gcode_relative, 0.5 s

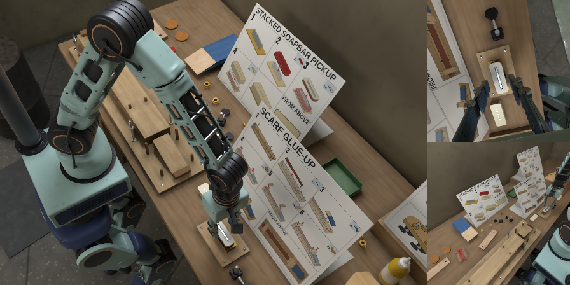R 256 -330 85, 1 1 -100, -100 0 -1, 45. Base. Camera -23 -699 1110, 32 49 -81, 85 -53 1

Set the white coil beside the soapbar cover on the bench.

G91 G1 X-0.7 Y-2.2 Z-18.7
